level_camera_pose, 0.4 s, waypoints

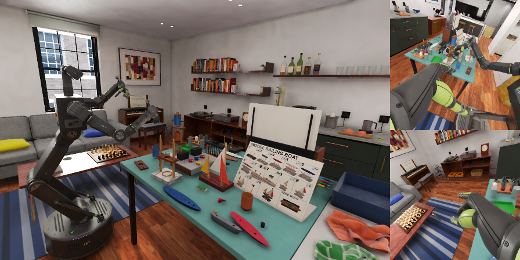R -379 324 1605, -63 62 46, 59 0 80, 40, tips 14 45 124, 24 124 115, -1 75 126, -20 85 124, -31 105 102. L -707 153 1864, -16 65 -74, -98 -2 20, 96, tips 15 12 123, 24 -105 124, 6 -106 125, -10 -40 66, -21 -39 60. Base. Camera 1404, 1 24 97, 100 -3 0
R405581651437562546559500580040t500500500i500500500m500500500r500500500l500500500 L323538716484565426402498520096t500500500i500500500m500500500r500500500l500500500 B500500500

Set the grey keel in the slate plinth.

R405581652437562546559500580040t500499501r499499500l503501500 Ll501500500 B431451373
